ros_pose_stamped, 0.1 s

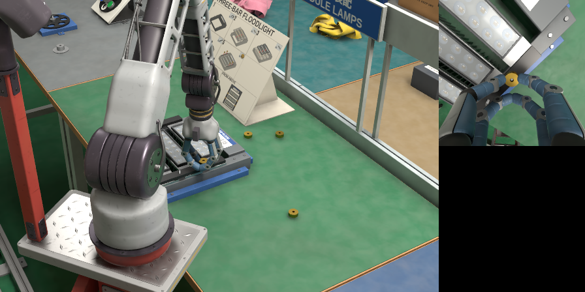R 668 40 75, 0 0 -100, 14 -99 0, 17, tips 18 -17 146, 18 17 146, -18 5 142, -18 -5 142. Base. Camera -666 -590 1128, 76 33 -56, 40 -92 0
pose: {position: {x: 0.6677, y: 0.0398, z: 0.0749}, orientation: {x: 0.997, y: 0.072, z: 0.000, w: 0.001}}
gripper: {position: 0.0174}
thumb: {thumb_x: 0.0179, thumb_y: -0.0165, thumb_z: 0.1462}
index: {index_x: 0.0184, index_y: 0.0168, index_z: 0.1464}
middle: {middle_x: -0.0184, middle_y: 0.0049, middle_z: 0.1422}
ring: {ring_x: -0.0184, ring_y: -0.0045, ring_z: 0.1420}
base: {forward: 0.0000, left: 0.0000, turn_left: 0.000}

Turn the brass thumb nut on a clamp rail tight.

pose: {position: {x: 0.6666, y: 0.0418, z: 0.0749}, orientation: {x: 1.000, y: 0.004, z: 0.000, w: 0.001}}
gripper: {position: 0.0009}
thumb: {thumb_x: 0.0184, thumb_y: 0.0162, thumb_z: 0.1283}
index: {index_x: 0.0164, index_y: -0.0272, index_z: 0.1173}
middle: {middle_x: -0.0184, middle_y: -0.0251, middle_z: 0.1203}
ring: {ring_x: -0.0184, ring_y: 0.0254, ring_z: 0.1211}
